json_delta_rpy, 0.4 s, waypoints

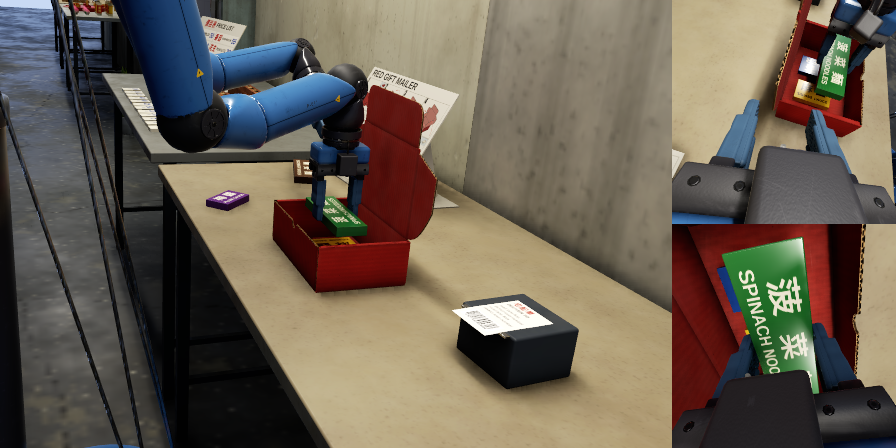R 467 -29 96, 0 0 -100, -100 3 0, 55. L 545 185 197, 11 -83 -55, -99 -14 1, 50. Base. Camera -30 -1183 503, 38 87 -32, 93 -37 8

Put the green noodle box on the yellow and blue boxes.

{"right": {"position": {"x": -1.1, "y": 2.6, "z": -56.0}, "rotation": {"roll": 0.0, "pitch": -0.1, "yaw": 0.0}, "grip": 0.46}, "left": {"position": {"x": 0.1, "y": -0.6, "z": 0.6}, "rotation": {"roll": 0.1, "pitch": 0.1, "yaw": 0.2}}, "base": {"forward": 0.2, "left": 0.2, "turn_left": 0.0}}
